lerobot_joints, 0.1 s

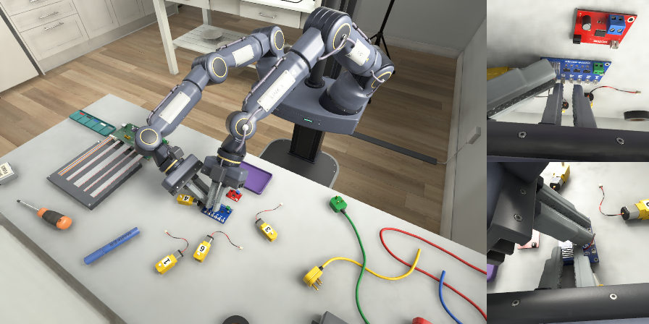R joints 3 84 6 17 29 81 83, 704 -33 20, 1 82 -57, 100 -1 0, 13. L joints -33 67 -22 63 -35 24 51, 721 -4 33, 66 1 -75, -1 100 1, 11. Torso joints 425. Camera 989 257 610, -57 -35 -74, -52 85 -1
{"right_j1.pos": 3.1, "right_j2.pos": 83.7, "right_j3.pos": 6.5, "right_j4.pos": 17.4, "right_j5.pos": 29.4, "right_j6.pos": 81.3, "right_j7.pos": 83.0, "right_grip.pos": 12, "left_j1.pos": -32.7, "left_j2.pos": 66.8, "left_j3.pos": -22.1, "left_j4.pos": 63.4, "left_j5.pos": -35.3, "left_j6.pos": 24.4, "left_j7.pos": 50.8, "left_grip.pos": 10, "t1.pos": 425.4}

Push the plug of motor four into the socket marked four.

{"right_j1.pos": 2.8, "right_j2.pos": 84.5, "right_j3.pos": 6.1, "right_j4.pos": 16.9, "right_j5.pos": 28.9, "right_j6.pos": 81.6, "right_j7.pos": 82.9, "right_grip.pos": 0, "left_j1.pos": -31.7, "left_j2.pos": 68.1, "left_j3.pos": -21.2, "left_j4.pos": 60.8, "left_j5.pos": -34.9, "left_j6.pos": 24.8, "left_j7.pos": 50.1, "left_grip.pos": 11, "t1.pos": 424.6}
